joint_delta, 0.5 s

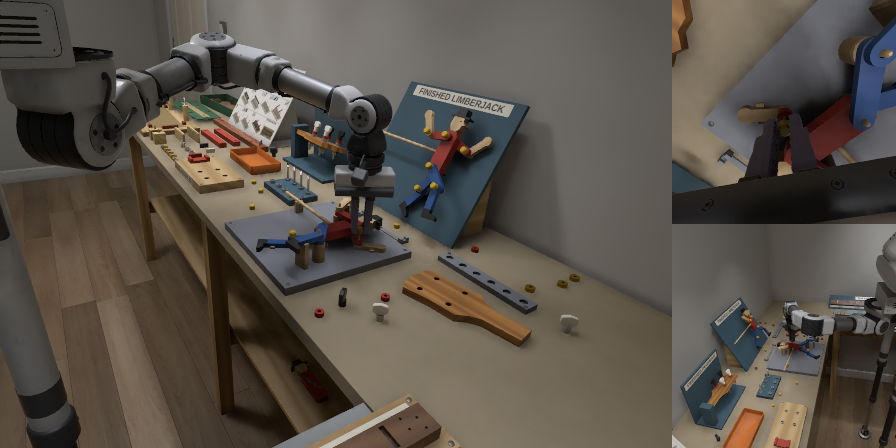R joints -36 103 97 111 80 79 -126, 680 -153 66, 0 0 -100, -80 61 0, 13. Torso joints 636. Base. Camera 122 -712 440, 60 68 -43, 77 -64 5

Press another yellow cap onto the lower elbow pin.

R501490515502514489497487 B500500500
